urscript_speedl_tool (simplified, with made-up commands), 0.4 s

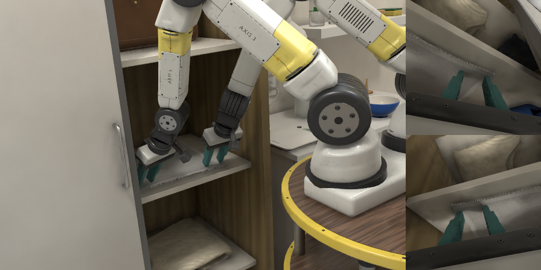R -9 496 1215, -27 82 50, -87 0 -49, 40. L -211 496 1100, -43 83 37, -65 0 -76, 40. Camera 1340, -3 32 95, 100 8 0

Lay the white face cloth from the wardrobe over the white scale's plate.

right: speedl(in_tool([0.009, 0.000, 0.018, 0.00, 0.00, 0.00]), a=5)
right: rq_move(163)
left: speedl(in_tool([0.009, -0.002, 0.017, 0.00, 0.00, 0.00]), a=5)
left: rq_move(162)
